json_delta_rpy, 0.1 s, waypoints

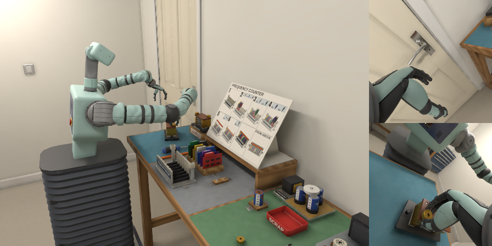R 501 6 94, 0 -2 -100, -79 61 -1, 18, tips 10 24 104, 18 54 105, 3 54 105. L 563 416 146, 0 0 -100, -100 0 0, 66, tips 13 0 104, 18 -78 105, 3 -79 106. Base. Camera -77 -1472 658, 38 86 -33, 91 -41 -2

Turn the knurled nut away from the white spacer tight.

{"right": {"position": {"x": -1.0, "y": -0.9, "z": 0.6}, "rotation": {"roll": 1.1, "pitch": 0.1, "yaw": -35.9}, "grip": 0.05, "thumb": {"thumb_x": 5.5, "thumb_y": 17.7, "thumb_z": -5.2}, "index": {"index_x": -0.4, "index_y": -7.7, "index_z": -1.9}, "middle": {"middle_x": -0.2, "middle_y": -4.5, "middle_z": -1.8}}, "left": {"position": {"x": -0.7, "y": -0.2, "z": 0.5}, "rotation": {"roll": 0.1, "pitch": 0.0, "yaw": -0.3}, "thumb": {"thumb_x": 0.0, "thumb_y": -0.2, "thumb_z": 0.0}, "index": {"index_x": -0.1, "index_y": 0.5, "index_z": -0.1}, "middle": {"middle_x": 0.1, "middle_y": 0.2, "middle_z": 0.0}}, "base": {"forward": 0.0, "left": 0.1, "turn_left": 0.0}}
